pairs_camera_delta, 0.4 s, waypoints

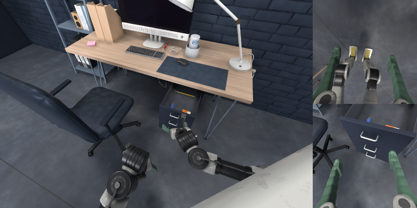R 114 138 823, -8 -9 99, 99 -9 7, 124. L -70 343 642, 0 64 77, 93 -28 23, 124. Camera 1026, 0 -63 -78

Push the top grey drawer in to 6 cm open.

R: position x=+0 y=+21 z=+28 rotation rx=+0.3 ry=+0.0 rz=+0.1 | L: position x=-1 y=+21 z=+29 rotation rx=+0.1 ry=+0.0 rz=+0.0
